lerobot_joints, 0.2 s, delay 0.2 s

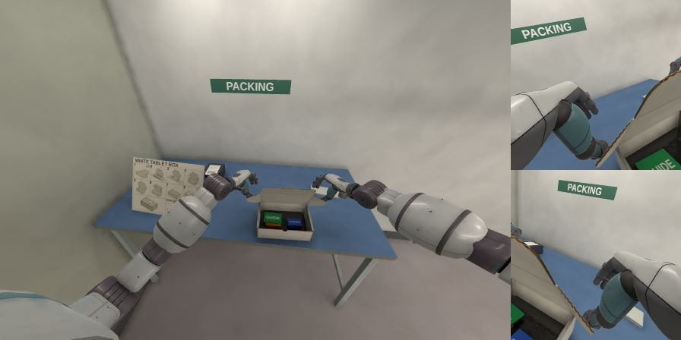R joints 74 45 -82 88 58 -20 38, 815 -97 971, 18 43 -89, 89 32 34, 61, tips 24 17 154, 30 98 154, 6 98 155. L joints 27 32 -16 108 26 -53 35, 743 222 976, 35 -32 -88, -94 -9 -34, 62, tips 23 -17 153, 30 -99 154, 6 -99 154. Torso joints 555. Base. Head 17 36. Camera 131 25 1552, 78 23 -58, 29 -96 0
{"right_j1.pos": 74.4, "right_j2.pos": 44.7, "right_j3.pos": -81.9, "right_j4.pos": 88.3, "right_j5.pos": 58.3, "right_j6.pos": -20.4, "right_j7.pos": 37.7, "right_grip.pos": 52, "right_thumb_x.pos": 23.5, "right_thumb_y.pos": 16.5, "right_thumb_z.pos": 153.9, "right_index_x.pos": 29.6, "right_index_y.pos": 98.2, "right_index_z.pos": 154.3, "right_middle_x.pos": 6.2, "right_middle_y.pos": 98.4, "right_middle_z.pos": 154.9, "left_j1.pos": 26.8, "left_j2.pos": 32.0, "left_j3.pos": -16.0, "left_j4.pos": 107.8, "left_j5.pos": 25.8, "left_j6.pos": -53.3, "left_j7.pos": 35.3, "left_grip.pos": 52, "left_thumb_x.pos": 23.0, "left_thumb_y.pos": -16.7, "left_thumb_z.pos": 153.2, "left_index_x.pos": 30.1, "left_index_y.pos": -99.0, "left_index_z.pos": 154.1, "left_middle_x.pos": 5.7, "left_middle_y.pos": -98.7, "left_middle_z.pos": 154.1, "t1.pos": 555.1, "forward.pos": 0.0, "left.pos": 0.0, "turn_left.pos": 0.0, "pan.pos": 16.6, "tilt.pos": 35.5}

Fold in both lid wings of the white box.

{"right_j1.pos": 71.4, "right_j2.pos": 45.7, "right_j3.pos": -80.8, "right_j4.pos": 88.6, "right_j5.pos": 49.3, "right_j6.pos": -8.1, "right_j7.pos": 30.3, "right_grip.pos": 53, "right_thumb_x.pos": 21.9, "right_thumb_y.pos": 14.9, "right_thumb_z.pos": 152.8, "right_index_x.pos": 29.6, "right_index_y.pos": 98.3, "right_index_z.pos": 154.3, "right_middle_x.pos": 6.2, "right_middle_y.pos": 98.5, "right_middle_z.pos": 154.9, "left_j1.pos": 24.4, "left_j2.pos": 36.0, "left_j3.pos": -18.4, "left_j4.pos": 108.2, "left_j5.pos": 23.8, "left_j6.pos": -37.8, "left_j7.pos": 25.9, "left_grip.pos": 54, "left_thumb_x.pos": 21.8, "left_thumb_y.pos": -14.3, "left_thumb_z.pos": 153.2, "left_index_x.pos": 30.2, "left_index_y.pos": -99.2, "left_index_z.pos": 154.1, "left_middle_x.pos": 5.7, "left_middle_y.pos": -98.6, "left_middle_z.pos": 154.1, "t1.pos": 555.0, "forward.pos": 0.1, "left.pos": 0.0, "turn_left.pos": 0.0, "pan.pos": 16.6, "tilt.pos": 35.5}
